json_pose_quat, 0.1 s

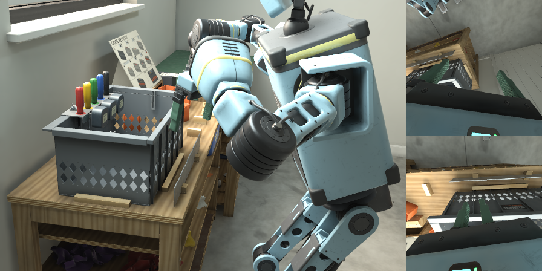R 369 -334 260, 5 -1 -100, -4 100 -1, 24. L 367 249 365, 16 -13 -98, 63 78 0, 110. Base. Camera 349 1233 703, -1 -93 -36, -100 -1 5
{"right": {"position": [0.369, -0.334, 0.260], "rotation": [0.026, -0.018, 0.999, -0.004], "gripper": 0.024}, "left": {"position": [0.367, 0.249, 0.365], "rotation": [0.098, 0.330, 0.938, -0.034], "gripper": 0.110}, "base": [0.000, 0.000, 0.000]}

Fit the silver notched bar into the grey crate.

{"right": {"position": [0.346, -0.292, 0.231], "rotation": [0.013, -0.225, 0.974, 0.003]}, "left": {"position": [0.368, 0.249, 0.365]}}
